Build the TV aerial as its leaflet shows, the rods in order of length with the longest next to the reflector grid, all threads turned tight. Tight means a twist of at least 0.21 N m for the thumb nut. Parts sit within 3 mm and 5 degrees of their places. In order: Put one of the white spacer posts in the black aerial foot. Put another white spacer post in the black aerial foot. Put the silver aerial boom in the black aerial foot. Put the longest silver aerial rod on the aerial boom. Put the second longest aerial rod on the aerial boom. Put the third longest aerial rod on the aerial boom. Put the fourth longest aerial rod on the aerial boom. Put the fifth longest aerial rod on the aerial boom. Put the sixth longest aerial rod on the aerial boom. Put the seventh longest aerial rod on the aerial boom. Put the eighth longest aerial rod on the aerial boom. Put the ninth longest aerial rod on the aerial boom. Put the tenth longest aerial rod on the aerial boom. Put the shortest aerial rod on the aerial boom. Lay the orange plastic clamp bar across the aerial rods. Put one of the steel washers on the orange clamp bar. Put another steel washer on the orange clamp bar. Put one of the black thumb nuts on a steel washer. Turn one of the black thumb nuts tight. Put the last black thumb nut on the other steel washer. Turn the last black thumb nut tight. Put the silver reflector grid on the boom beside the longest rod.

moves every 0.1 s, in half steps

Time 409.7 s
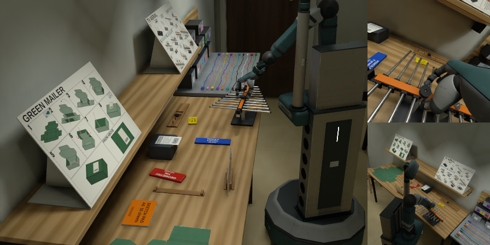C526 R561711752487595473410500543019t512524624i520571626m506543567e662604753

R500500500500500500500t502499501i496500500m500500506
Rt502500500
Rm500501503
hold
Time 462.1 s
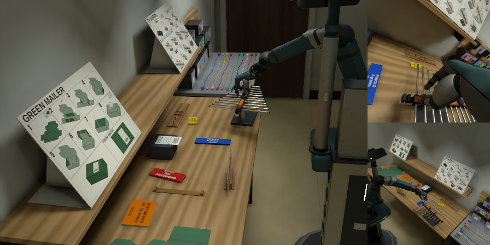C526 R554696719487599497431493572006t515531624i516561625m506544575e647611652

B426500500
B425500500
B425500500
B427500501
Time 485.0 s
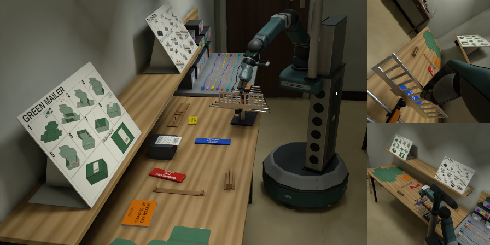C526 R555691718472596500465490407000t515540624i516554626m507545563e629627814

hold
R500508500
R499516503
R495514503
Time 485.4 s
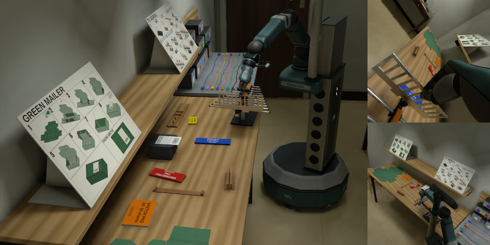C526 R554693718472596501465490407000t515540624i516554626m507545563e629628814

R488506503500502500500
R484502506
R483502507500502500500
R486500504500502500500
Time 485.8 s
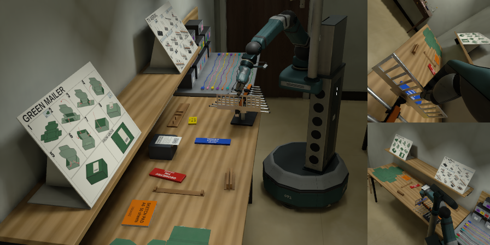C526 R551694719472596501464491407000t515540624i516554626m507545563e628629814

R491500504
R495500503
hold
hold
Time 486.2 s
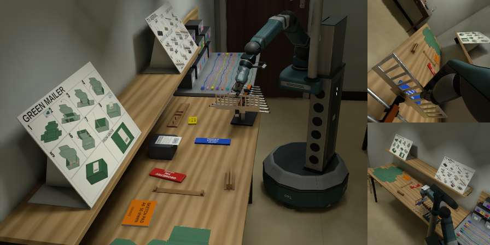C526 R550694719472596501463491407000t515540624i516554626m507545563e627629814

hold
R500506500
R501510502
R503512501
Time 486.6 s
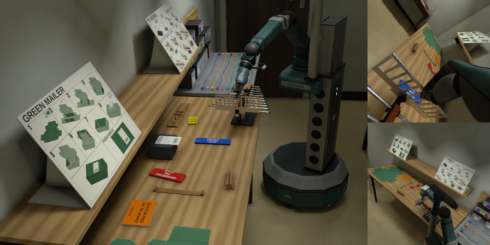C526 R550696719472596502463491407000t515540624i516554626m507545563e627629814

R503510501
R502510499
R500508500
R500504500
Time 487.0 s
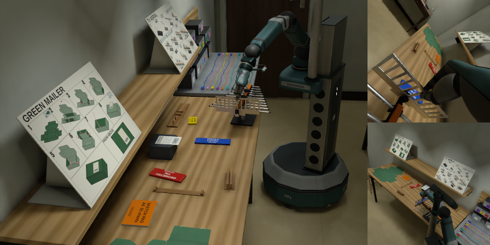C526 R551698719472596501463491407000t515540624i516554626m507545563e627630813

R501502502
hold
hold
hold
hold
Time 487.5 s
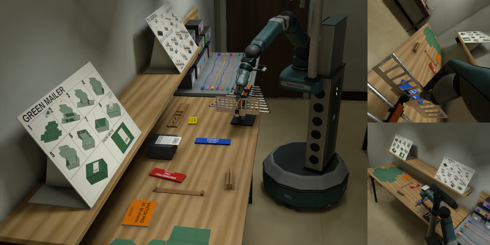C526 R551698719472596501463491407000t515540624i516554626m507545563e627630813

hold
hold
hold
hold
hold
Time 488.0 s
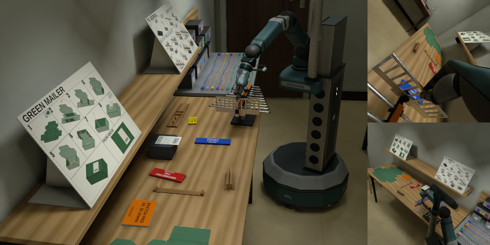C526 R551698719472596501463491407000t515540624i516554626m507545563e627630813

hold
hold
hold
hold
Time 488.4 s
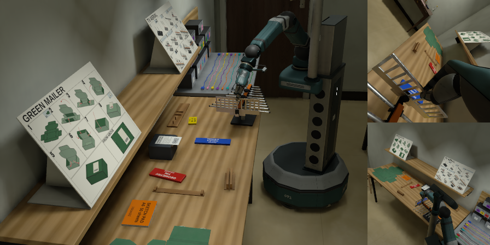C526 R551698719472596501463491407000t515540624i516554626m507545563e627630813

hold
Rt501504499i501494498
Rt499500500i500499500
Rt500498500i500502500
Rt500496500i499504500
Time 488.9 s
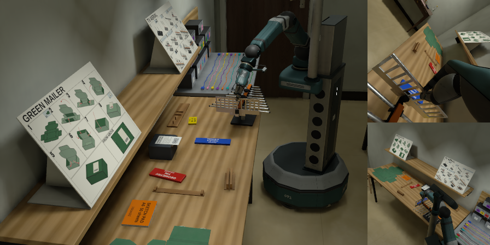C526 R551698719472596501463491407000t515538625i516555626m507545563e627630813

Rt500493499i499508499m500500502
Rm500500504
Rt500496500m500499504
Ri500502500m500499507
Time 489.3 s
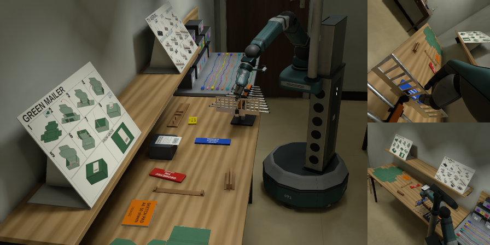C526 R551698719472596501463491407006t515532624i515562625m507545566e627630813

R501484502m500500504
R501456502m499501504
R514434517i500499500m500500502
R537430545m500500502
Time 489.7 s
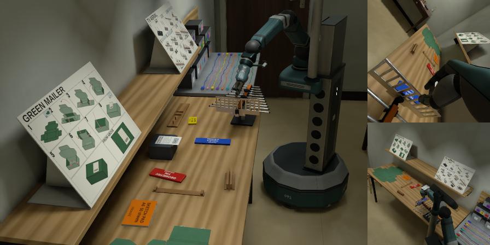C526 R551691720472596501463491407007t515531624i516562625m506544572e629627815

R553440565m500500502
R556458569
R546478558
R534488544m500499501
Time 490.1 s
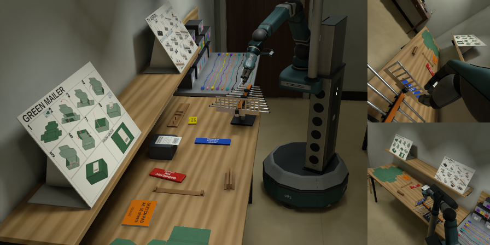C526 R562682733472596501463490407007t515531624i516562625m506544573e639615828

R523492528
R511498512
R502500503
hold
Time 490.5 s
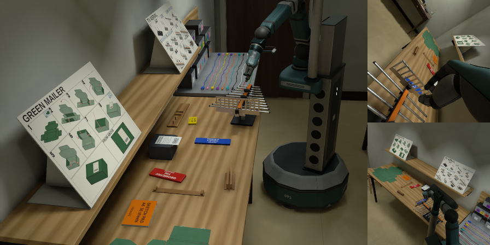C526 R565681736472596501463490407006t515531624i516561625m506543574e641613831

hold
hold
hold
hold
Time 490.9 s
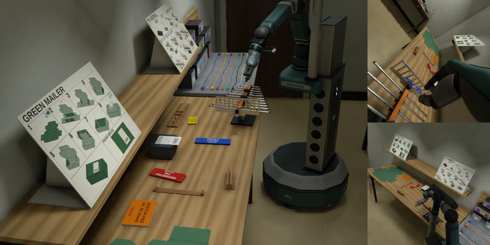C526 R565681736472596501463491407006t515531624i516561625m506543574e641613831

hold
hold
hold
hold
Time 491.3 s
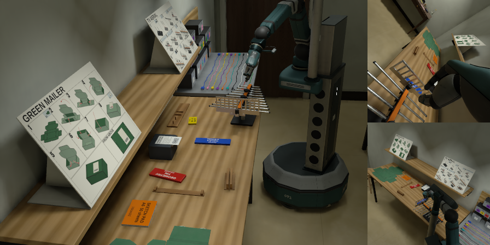C526 R565681736472596501463491407006t515531624i516561625m506543574e641613831

done
